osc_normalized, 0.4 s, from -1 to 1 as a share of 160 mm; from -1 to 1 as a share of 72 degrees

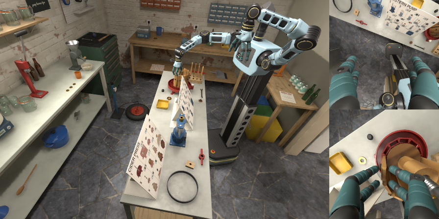R 561 -282 222, 1 0 -100, -74 -67 0, 21, tips 19 -18 131, 19 18 131, -19 18 131, -19 -18 131. L 368 259 645, 0 0 -100, 0 -100 0, 112, tips 19 66 131, 19 -66 131, -19 -66 131, -19 66 131. Base. Camera 1007 1108 1022, -18 -73 -66, -98 20 6

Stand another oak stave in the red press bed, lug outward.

[-0.050, -0.034, 0.447, 0.000, 0.000, -0.095, 0.62, 0.000, 0.000, 0.000, 0.000, 0.000, 0.000, 0.000, 0.000, 0.000, 0.000, 0.000, 0.000, 0.000, 0.000, 0.000, 0.000, 0.000, 0.000, -1.00, 0.000, 0.000, 0.000, 0.000, 0.000, 0.000, 0.000, 0.000, 0.000, 0.000, 0.000, 0.000, 0.000, 0.000, 0.000]
